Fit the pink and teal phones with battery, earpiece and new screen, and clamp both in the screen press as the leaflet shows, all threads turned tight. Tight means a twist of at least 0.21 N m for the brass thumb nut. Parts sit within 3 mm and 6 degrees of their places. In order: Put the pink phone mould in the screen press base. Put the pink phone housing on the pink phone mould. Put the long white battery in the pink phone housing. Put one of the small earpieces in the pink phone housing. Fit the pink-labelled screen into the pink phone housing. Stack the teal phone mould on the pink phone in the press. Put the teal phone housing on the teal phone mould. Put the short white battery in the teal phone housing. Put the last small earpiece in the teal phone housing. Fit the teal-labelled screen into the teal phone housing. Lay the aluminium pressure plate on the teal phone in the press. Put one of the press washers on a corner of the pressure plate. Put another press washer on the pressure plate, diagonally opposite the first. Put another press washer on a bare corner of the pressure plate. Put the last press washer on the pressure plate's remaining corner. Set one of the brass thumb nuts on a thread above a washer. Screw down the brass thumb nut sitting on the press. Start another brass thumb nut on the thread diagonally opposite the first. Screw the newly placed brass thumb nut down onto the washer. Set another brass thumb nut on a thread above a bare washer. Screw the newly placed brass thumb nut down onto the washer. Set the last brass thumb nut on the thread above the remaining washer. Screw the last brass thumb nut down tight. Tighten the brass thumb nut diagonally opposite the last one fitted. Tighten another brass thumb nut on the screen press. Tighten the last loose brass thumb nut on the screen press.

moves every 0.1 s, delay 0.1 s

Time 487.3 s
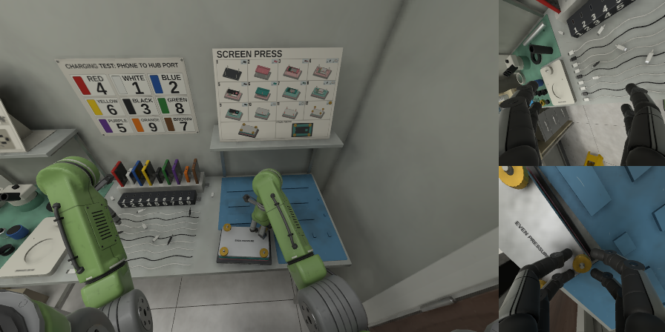C543 R513662338500600500556500583026t518479646i518521646m482521647r482478646e539612266 L377624328454586521582550471126t518574647i518426646m482426646r482574647e440611259

Ri500500501
hold
R500497499500499500500m500498500r500501500
R500492499500498500500t500504499i500494498m500492498r500507498
R500488498500492500500t500501500i500499500m500499500r500502500
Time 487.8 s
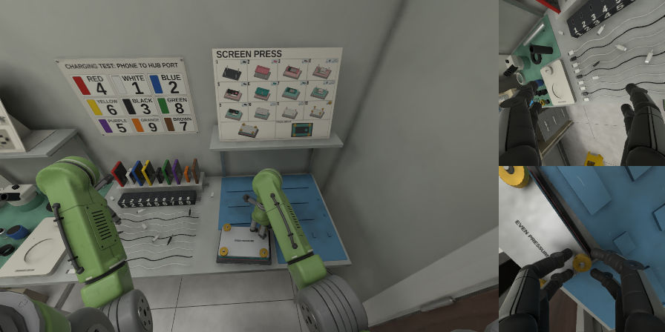C543 R513661338500600500555500584025t518480646i518521646m482519647r482479646e539611267 L377624328454586521582550471126t518574647i518426646m482426646r482574647e440611259

R501487496500483500500t500504499i500493498m500494498r500507498e500503500 Le500499500
R501489494500473500500t500499501i500502501m500503501r500498501e500505500
R500493493500466500500e500505498
R500495492500463500500i500503501e500505498 Le499501501
R500495492500462500500e500505498
